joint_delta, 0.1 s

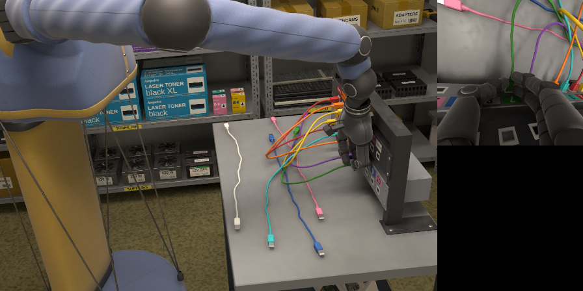R joints 100 32 -116 85 -56 19 31, 882 -138 83, 0 29 -96, -44 86 26, 4, tips 0 -14 176, 15 11 178, -15 15 178. Torso joints 777. Base. Camera 882 -1336 802, -25 83 -49, 96 25 -7

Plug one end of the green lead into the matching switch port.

R500501500501499499500508t500493500i500508500m500504499 B500500500
